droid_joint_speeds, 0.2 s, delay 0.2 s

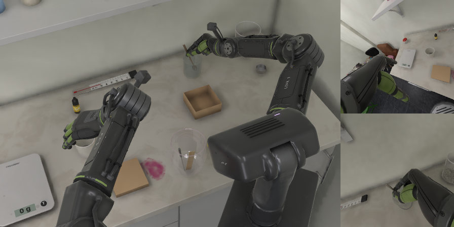R joints 15 101 -53 75 131 -2 49, 432 -725 1003, 73 24 -64, 25 -96 -8, 0, tips 15 39 124, 17 51 125, 7 45 63, -10 43 56, -22 42 51. L joints 132 9 -91 93 95 -90 84, 423 -60 1275, 0 0 -100, -100 0 0, 96, tips 15 12 123, 21 -106 124, 4 -106 125, -13 -107 122, -28 -104 102. Torso joints 473. Camera 16 501 2148, 25 -61 -75, -93 -37 -1

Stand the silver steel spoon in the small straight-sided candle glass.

[-0.01, 0.00, 0.00, 0.01, 0.00, 0.01, 0.00, 1.00, 0.000, 0.000, 0.000, 0.000, 0.000, 0.000, 0.000, 0.000, 0.000, 0.000, 0.000, 0.000, 0.000, 0.000, 0.000, 0.00, 0.00, 0.00, 0.00, 0.00, 0.00, 0.00, 0.00, 0.000, 0.000, 0.000, 0.000, 0.000, 0.000, 0.000, 0.000, 0.000, 0.000, 0.000, 0.000, 0.000, 0.000, 0.000, 0.000]
